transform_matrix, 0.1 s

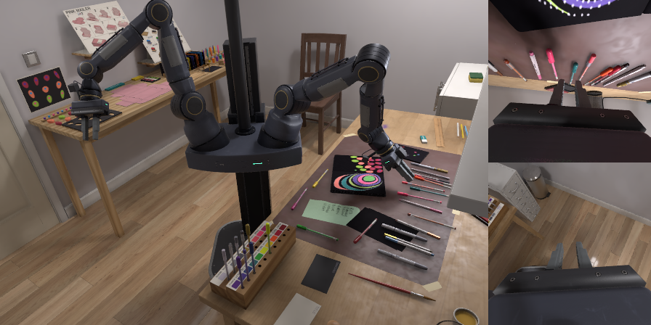R 313 -479 348, 61 2 -80, 3 -100 0, 24. L 194 620 61, 32 62 -71, -90 44 -2, 20. Base. Camera 1304 171 820, -85 -12 -51, -8 99 -10
right matrix: 0.795 0.033 0.605 0.313 0.025 -0.999 0.021 -0.479 0.606 -0.002 -0.796 0.348; gripper: 0.024
left matrix: -0.301 -0.898 0.320 0.194 -0.647 0.439 0.623 0.620 -0.700 -0.019 -0.713 0.061; gripper: 0.020
base: 0.000 0.000 0.000

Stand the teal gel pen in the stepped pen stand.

right matrix: 0.796 0.033 0.605 0.313 0.025 -0.999 0.021 -0.479 0.605 -0.002 -0.796 0.348
left matrix: -0.316 -0.895 0.315 0.187 -0.635 0.446 0.631 0.630 -0.705 0.000 -0.709 0.054
